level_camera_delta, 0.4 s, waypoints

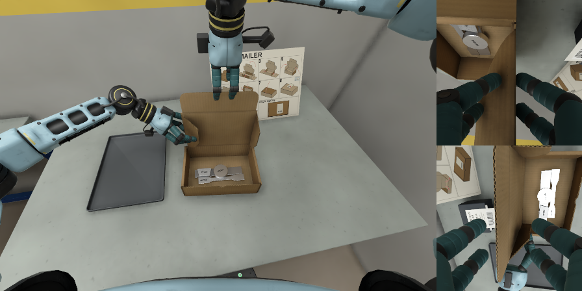R 12 241 376, -1 98 21, 7 21 -98, 45, tips 19 -31 131, 19 31 131, -19 31 131, -19 -31 131. L -95 435 389, 77 63 2, -6 4 100, 12, tips 19 13 132, 19 -15 131, -19 -36 131, -19 13 131. Base. Head 0 52. Camera 1435, 0 79 61, 100 0 0

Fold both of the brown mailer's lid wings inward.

R499499499500500500501t500500499i500500500m500500500r500499500 L502500501500500500488t500479489i500529485m500532491r500471483 B500500500
